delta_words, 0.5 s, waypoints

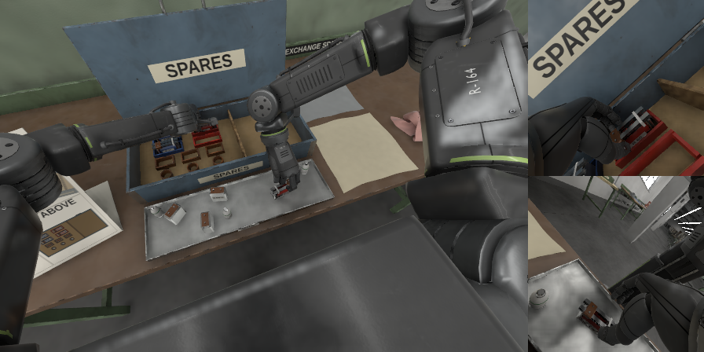R 57 457 280, -3 100 4, 47 5 -88, 44, tips 13 11 105, 20 67 106, 6 68 105, -9 34 56, -18 33 50. L -226 487 508, -3 97 24, 27 24 -93, 21, tips 14 -22 104, 21 -55 105, 6 -54 105, -9 -36 47, -18 -35 43. Base. Head -20 58. Camera 544, 0 85 53, 100 0 0

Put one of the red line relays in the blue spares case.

R right 0 open 1t500500500i500500500m500500500r500500500l500500500 L down 1 tipaway 0 open 6t500504500i500497500m500497500r500501500l500500500 B500500500
